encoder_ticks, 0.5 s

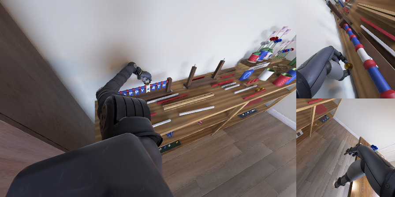R joints 72 48 -49 121 -121 102 -124, 512 -201 1177, 0 0 -100, 100 0 0, 96, tips 15 -12 123, 21 106 124, 4 106 125, -13 107 122, -28 104 102. L joints -30 56 52 67 85 -60 -54, 318 755 944, 9 11 -99, -100 -2 -9, 8, tips 15 -31 124, 15 -63 125, 6 -44 63, -10 -42 56, -21 -41 51. Torso joints 775. Base. Head 70 46. Camera 78 76 1488, 24 65 -72, 94 -34 0
2869,2595,1493,3424,667,3213,642,96,15,-12,123,21,106,124,4,106,125,-13,107,122,-28,104,102,1706,2687,2645,2815,3021,1360,1433,8,15,-31,124,15,-63,125,6,-44,63,-10,-42,56,-21,-41,51,775,0,0,2048,2845,2570

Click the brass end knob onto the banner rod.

2870,2595,1493,3424,668,3213,642,96,15,-12,123,21,106,124,4,106,125,-13,107,122,-28,104,102,1631,2481,2950,2896,3199,1239,1410,0,17,-52,116,19,-41,117,6,-44,63,-10,-42,56,-21,-40,52,775,0,0,2048,2843,2570
